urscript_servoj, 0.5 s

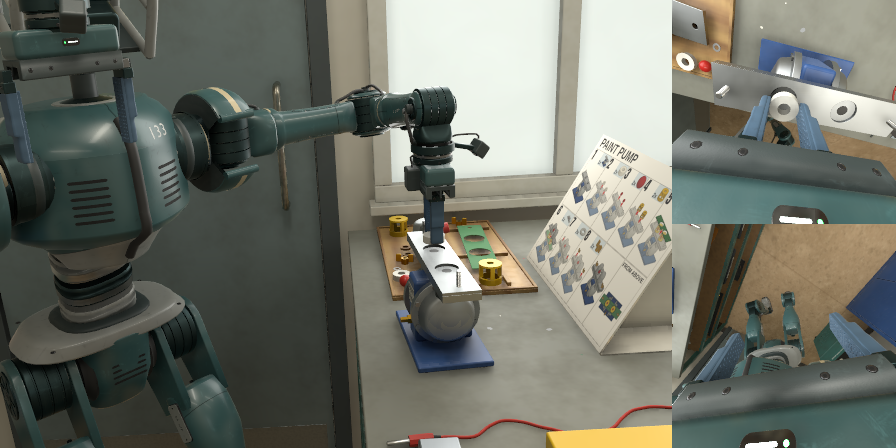R joints 155 37 -111 103 -37 100 -119, 320 -148 425, 0 0 -100, 0 -100 0, 110. L joints 90 80 -80 111 -87 100 81, 387 396 180, 0 0 -100, 77 -64 0, 35. Torso joints 410. Base. Camera 1057 -465 558, -69 65 -31, 70 71 -6
servoj([2.6995, 0.6391, -1.9456, 1.7997, -0.6476, 1.7426, -2.0740]) # right
rq_move(0) # right
servoj([1.5658, 1.3943, -1.3909, 1.9324, -1.5113, 1.7374, 1.4154]) # left
rq_move(174) # left
set_torso([0.410])
set_base([0.000, 0.000, 0.0000])

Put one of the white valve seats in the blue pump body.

servoj([1.5280, 1.4061, -1.4083, 1.9425, -1.5357, 1.6868, 1.4147]) # left
rq_move(197) # left
set_base([0.000, 0.000, 0.0002])
